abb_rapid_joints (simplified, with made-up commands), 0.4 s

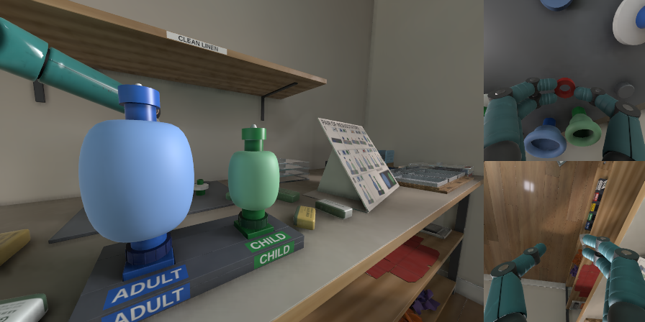R joints 113 101 -79 121 104 -85 -11, 431 -337 127, 0 0 -100, 55 84 0, 56, tips 0 -37 146, 12 36 147, -12 36 147. L joints 115 81 -99 75 -73 74 118, 586 426 49, 0 0 -100, -20 98 0, 23, tips 0 22 130, 12 -18 131, -12 -18 131. Torso joints 360. Base. Camera 181 24 184, 96 26 -11, 26 -97 0
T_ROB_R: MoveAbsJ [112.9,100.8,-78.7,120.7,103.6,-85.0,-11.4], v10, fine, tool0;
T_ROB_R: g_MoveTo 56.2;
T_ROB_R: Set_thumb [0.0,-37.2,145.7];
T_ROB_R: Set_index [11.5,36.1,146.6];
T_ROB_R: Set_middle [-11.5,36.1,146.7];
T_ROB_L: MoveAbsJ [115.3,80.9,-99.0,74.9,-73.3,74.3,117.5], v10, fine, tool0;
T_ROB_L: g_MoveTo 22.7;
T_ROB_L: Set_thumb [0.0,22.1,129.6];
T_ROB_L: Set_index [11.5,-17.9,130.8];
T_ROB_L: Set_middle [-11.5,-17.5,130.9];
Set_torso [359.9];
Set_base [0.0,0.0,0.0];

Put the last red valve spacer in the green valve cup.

T_ROB_R: g_MoveTo 56.4;
T_ROB_R: Set_thumb [0.0,-37.2,145.8];
T_ROB_R: Set_index [11.5,36.4,146.9];
T_ROB_R: Set_middle [-11.5,36.2,147.0];
T_ROB_L: MoveAbsJ [120.9,92.1,-96.8,100.7,-76.5,77.9,128.2], v300, fine, tool0;
T_ROB_L: g_MoveTo 7.9;
T_ROB_L: Set_thumb [0.0,17.2,127.5];
T_ROB_L: Set_index [11.5,-13.8,128.9];
T_ROB_L: Set_middle [-11.5,-13.6,129.4];
Set_base [0.0,-0.1,0.0];
